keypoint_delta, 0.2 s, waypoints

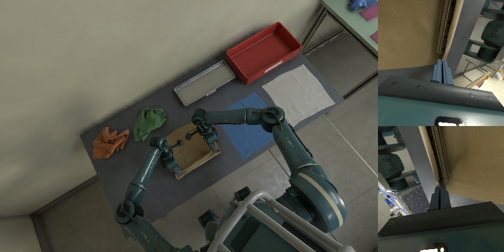R 28 1091 223, 30 80 -51, -42 60 69, 2. L -149 1095 114, 30 81 -51, 41 -59 -69, 2. Base. Camera 1133, -8 95 30, 100 9 0

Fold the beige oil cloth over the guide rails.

R496504506502499499506494493 L497504505500498500504494493 B499500500
